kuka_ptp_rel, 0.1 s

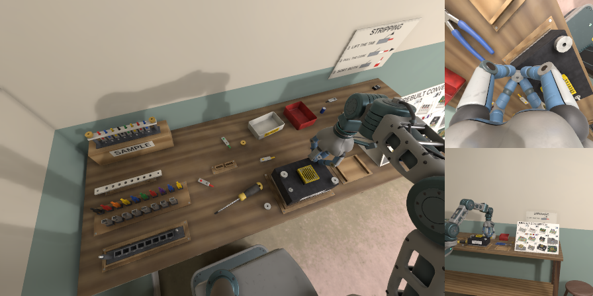R joints 2 -66 36 77 0 68 -119, 420 411 104, 0 0 -100, -100 -6 0, 18, tips 0 -22 157, 18 0 157, 0 15 155, -18 0 156. Torso joints 579. Base. Head 70 58. Camera -37 227 697, 18 50 -85, 94 -34 0

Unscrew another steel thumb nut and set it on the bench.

PTP_REL {A1 0.26, A2 -0.51, A3 0.54, A4 -0.66, A5 0.29, A6 0.50, A7 -12.21}
GRIP(3.0)
SET_middle({middle_x 0.0, middle_y 1.3, middle_z 0.2})
